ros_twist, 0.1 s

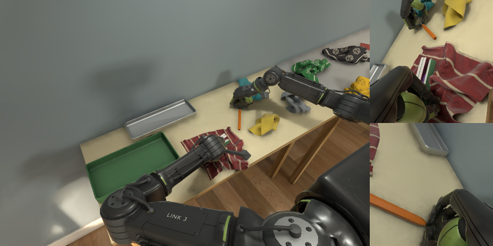R 594 -202 780, -1 1 -100, 74 67 0, 0, tips 18 34 106, 20 53 108, 7 45 63, -10 43 56, -22 41 51. L 414 59 795, 0 1 -100, -71 71 0, 0, tips 14 -40 124, 17 -50 125, 6 -44 67, -10 -42 59, -22 -40 54. Base. Camera 53 390 1515, 59 -32 -74, -50 -87 -2

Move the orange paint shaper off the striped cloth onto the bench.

right_twist: {linear: {x: 0.000, y: 0.000, z: 0.000}, angular: {x: 0.00, y: 0.00, z: 0.00}}
right_gripper: {position: 0.009}
right_thumb: {thumb_x: -0.005, thumb_y: -0.051, thumb_z: -0.005}
right_index: {index_x: -0.010, index_y: 0.083, index_z: 0.001}
right_middle: {middle_x: 0.000, middle_y: -0.001, middle_z: 0.026}
right_ring: {ring_x: 0.003, ring_y: -0.003, ring_z: 0.018}
right_little: {little_x: -0.002, little_y: -0.005, little_z: 0.010}
left_twist: {linear: {x: 0.000, y: 0.000, z: 0.000}, angular: {x: 0.00, y: 0.00, z: 0.00}}
left_gripper: {position: 0.000}
left_thumb: {thumb_x: 0.000, thumb_y: 0.000, thumb_z: 0.000}
left_index: {index_x: 0.000, index_y: 0.000, index_z: 0.000}
left_middle: {middle_x: 0.000, middle_y: 0.000, middle_z: 0.000}
left_ring: {ring_x: 0.000, ring_y: 0.000, ring_z: 0.000}
left_little: {little_x: 0.000, little_y: 0.000, little_z: 0.000}
cmd_vel: {linear: {x: 0.000, y: 0.000}, angular: {z: 0.00}}
